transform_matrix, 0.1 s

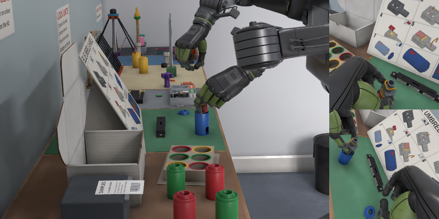R 439 -108 139, -1 0 -100, 70 71 0, 0, tips 17 37 106, 19 57 108, 7 44 74, -10 40 66, -21 40 59. L 424 69 92, 51 -45 -73, -66 -75 0, 13, tips 15 -27 124, 16 -65 125, 6 -45 62, -10 -43 56, -22 -42 51. Base. Camera 504 1505 486, 2 -96 -28, -100 -1 -2
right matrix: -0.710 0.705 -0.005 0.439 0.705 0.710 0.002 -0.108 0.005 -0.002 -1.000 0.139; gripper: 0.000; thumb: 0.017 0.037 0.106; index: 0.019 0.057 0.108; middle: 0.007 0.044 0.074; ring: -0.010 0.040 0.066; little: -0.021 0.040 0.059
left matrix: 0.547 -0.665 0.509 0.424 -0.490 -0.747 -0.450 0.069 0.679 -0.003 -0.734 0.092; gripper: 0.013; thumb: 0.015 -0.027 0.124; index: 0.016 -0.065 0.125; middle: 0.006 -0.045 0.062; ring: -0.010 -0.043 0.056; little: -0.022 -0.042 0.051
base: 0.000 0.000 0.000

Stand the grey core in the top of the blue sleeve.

right middle: 0.007 0.043 0.074
left matrix: 0.509 -0.664 0.547 0.424 -0.459 -0.747 -0.481 0.069 0.729 -0.006 -0.685 0.088; gripper: 0.000; thumb: 0.017 -0.044 0.119; index: 0.018 -0.049 0.120; ring: -0.011 -0.044 0.055
